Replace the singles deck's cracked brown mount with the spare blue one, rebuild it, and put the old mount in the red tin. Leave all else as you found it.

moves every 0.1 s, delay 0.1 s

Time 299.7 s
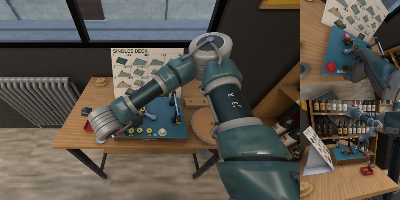C545 R477614317500600500540500592026t515518624i515576625m506543574r490540566l478539559e537537323

hold
hold
hold
hold
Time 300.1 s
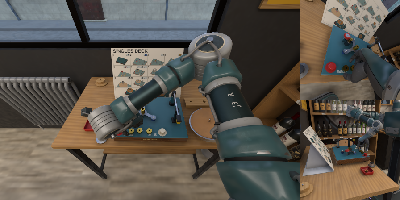C545 R477614317500600500540500592026t515518624i515576625m506543574r490540566l478539559e537537323

R500505498t500501500
R500511498t500505500i500496500
R500512498
R501509498t500505500i500496500
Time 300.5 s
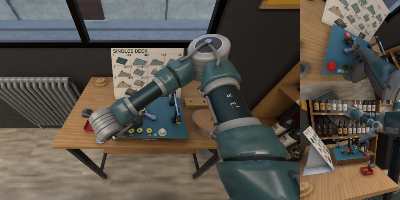C545 R477617317500600500540500592023t515521624i515574625m506543574r490540566l478539559e537539324

R501505498t500504500i500496500
Rt500504500i500496500
Rt500504500i500496500
Rt500505500i500496500
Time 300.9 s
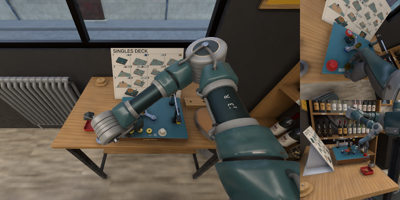C545 R477619317500600500540500592017t515525625i515569625m506543574r490540566l478539559e537540324

Rt500505500i500496500
Rt500506500i500495500
R499501499t500506500i500495500
Rt500502499i500499500
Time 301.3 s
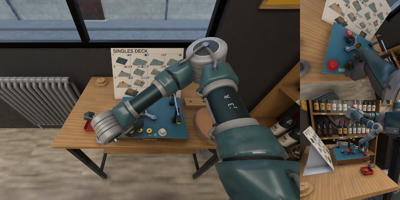C545 R477619317500600500540500592011t515528625i515565626m506543574r490540566l478539559e537540324

Rt500506498i500495499
Rt501510497i501491497m500500497r500500497l501500498
Rt501511497i501490497
Rt501511497i502490497m500500497r500500497l501501497
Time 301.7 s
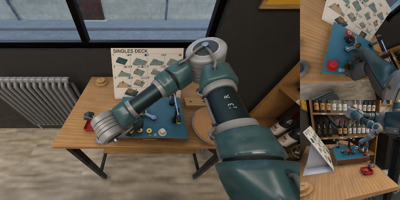C545 R477619317500600500540500592010t515529624i515564625m506543572r490540564l479539558e537540324

Rm500500497r500500497
Rm500500497l500500498
Rm500500497r500500497l500500498
hold
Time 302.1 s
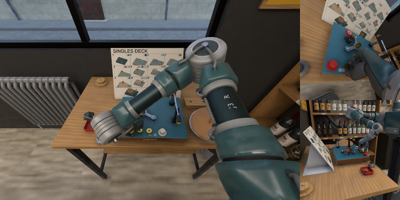C545 R477619317500600500540500592009t515530624i516564625m506544568r491540561l479540555e536540324

Rm500500497r500500497l500501498
hold
Rm500500497r499501498l500501498
hold
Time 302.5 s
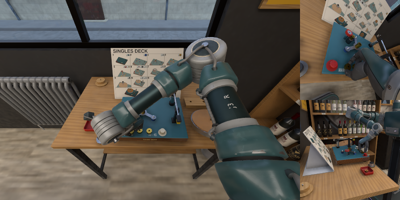C545 R477619317500600500540500592009t515530624i516564625m506544565r491540558l479541553e536540324

R499499499
R499496499m500501499r500501499l500501499
R499491500500498500500
R499485500500494500500
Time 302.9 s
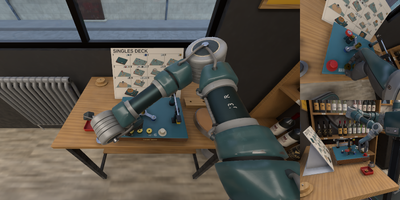C545 R477618317500600500540500592010t515530624i516564625m506544563r490541557l478542552e537539324

R499482504500487500500r500502499
R499482511500479500500
R498485517500473500500
R498489519500468500500
